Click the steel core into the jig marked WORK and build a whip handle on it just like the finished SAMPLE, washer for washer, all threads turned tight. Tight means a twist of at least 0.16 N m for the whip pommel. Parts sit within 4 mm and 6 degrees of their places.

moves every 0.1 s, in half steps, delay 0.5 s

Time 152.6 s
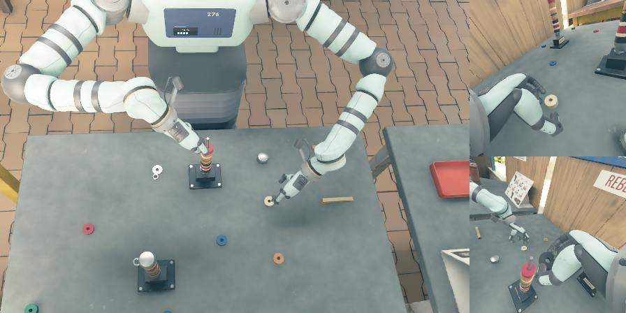C564 R497718364538588528558501419016t515519591i514558592m505537556e395694385 L554773355457588519541500591027t513488591i513433591m505464562e615709427

R505502511503500501500 L498510501
R501502506 L498502501
R499504503
R499506503
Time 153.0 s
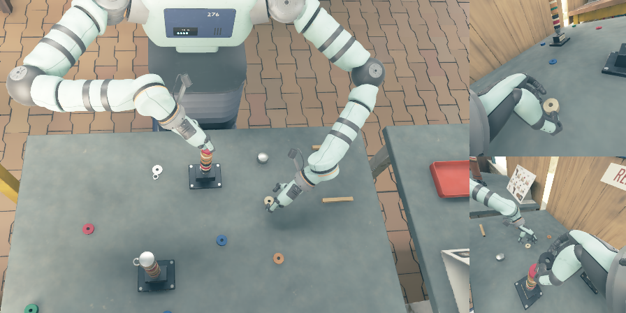C564 R501718367533589533558508419016t515519591i514558592m505537556e400691382 L551780349457588520541500591026t513487591i513434591m505464562e611715422

R499508503
R499508503
R499506503
hold
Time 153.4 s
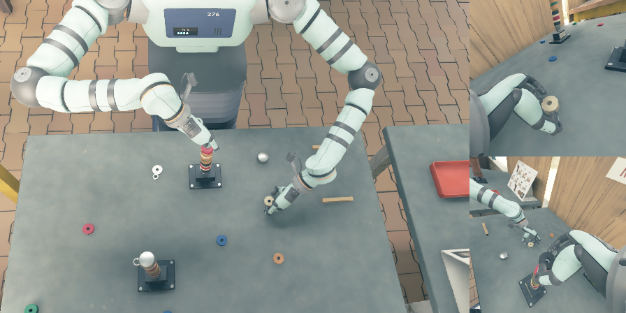C564 R502719369532588534558510419016t515519591i514558592m505537556e401692381 L550782349457588519541500591026t513487591i513434591m505464562e610716422

hold
hold
R498514501 L499502503
R498532501 L499506503t500498500i500503500
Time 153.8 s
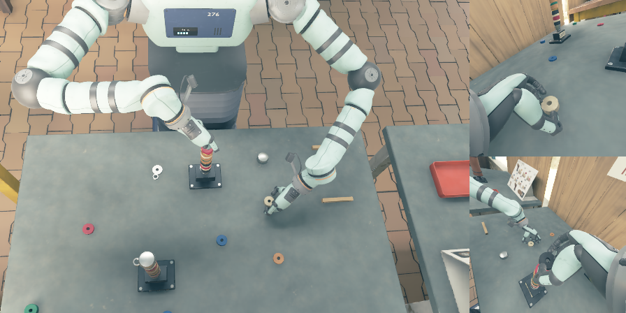C564 R502721369532588534558510419016t515519591i514558592m505537556e401693381 L550782349457588519541500591026t513487591i513434591m505464562e610716422

R499536503 L496504502t501496499i501505500
R499532503t499501499i500498499m500500501
R499524503t500500499i500499500 Lt501497500i501505500
R497516504t500499500i500501500m500500499 Li500505500
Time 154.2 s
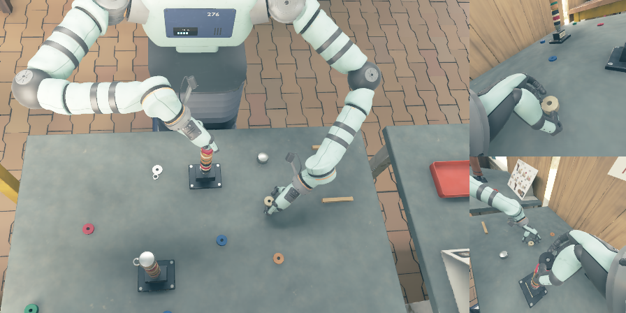C564 R502723369532588534558510419016t515519591i514558592m505537556e401694382 L550782349457588519541500591026t513487591i513434591m505464562e610716422

R497506504t500499500i500501500m500500499 Lt500498500
R495500498t500498500i500502500 Lt500499500i499500500
R478492487t500497500i500503500 Lt500495499i501506498m500500499
R458486474t499494500i499507500m500500501 Lt501488496i502513494m500500497
